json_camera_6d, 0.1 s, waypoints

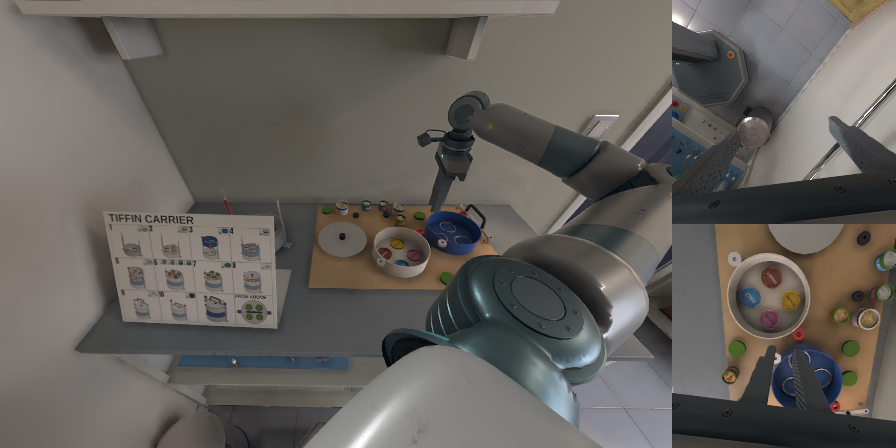R 295 -57 668, 0 75 66, 14 -65 74, 25. L -498 445 -98, 0 75 66, -71 46 -53, 128. Base. Head -45 41. Camera 1463, 0 -75 -66
{"right": {"position": [0.295, -0.057, 0.668], "rotation": [-0.989, -0.097, 0.108, 0.145, -0.652, 0.745], "gripper": 0.025}, "left": {"position": [-0.498, 0.445, -0.098], "rotation": [0.702, 0.470, -0.535, -0.712, 0.465, -0.526], "gripper": 0.128}, "base": [0.000, 0.000, 0.000], "head": [-0.778, 0.722]}

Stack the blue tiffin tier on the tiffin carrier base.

{"right": {"position": [0.362, -0.032, 0.667], "rotation": [-0.983, -0.120, 0.139, 0.183, -0.652, 0.735], "gripper": 0.022}, "left": {"position": [-0.499, 0.445, -0.098], "rotation": [0.702, 0.470, -0.534, -0.712, 0.465, -0.526], "gripper": 0.128}, "base": [0.000, 0.000, 0.000], "head": [-0.765, 0.720]}
